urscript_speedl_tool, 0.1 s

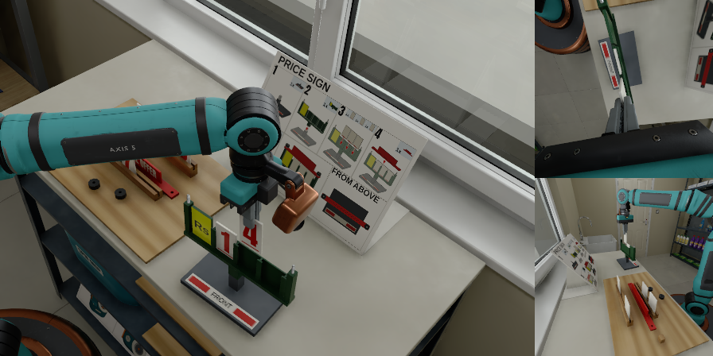R 21 833 680, 4 100 -5, 62 2 79, 3. Camera 1954, 4 73 68, 100 -6 0

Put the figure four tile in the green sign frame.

speedl(in_tool([0.011, 0.008, 0.010, 0.00, 0.00, 0.00]), a=5)
rq_move(255)
